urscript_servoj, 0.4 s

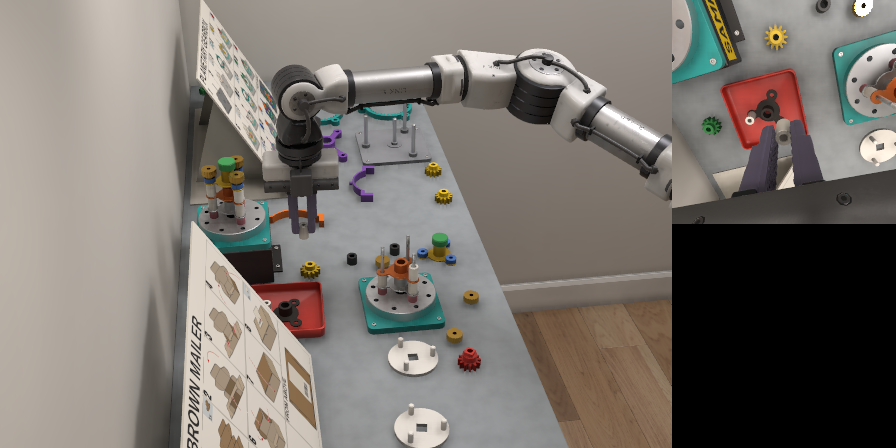R joints 56 106 -95 64 -74 93 102, 824 -254 959, 0 0 -100, -100 7 0, 14. Torso joints 580. Base. Camera 900 930 1740, -9 -83 -55, -99 12 -3
servoj([0.9798, 1.8438, -1.6510, 1.1210, -1.2948, 1.6148, 1.7777])
rq_move(223)
set_torso([0.580])
set_base([0.000, 0.000, 0.0000])

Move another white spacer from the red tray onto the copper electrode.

servoj([1.2892, 1.8948, -1.5519, 1.5537, -1.2477, 1.5938, 1.9126])
rq_move(255)
set_torso([0.579])
set_base([0.000, 0.000, 0.0001])
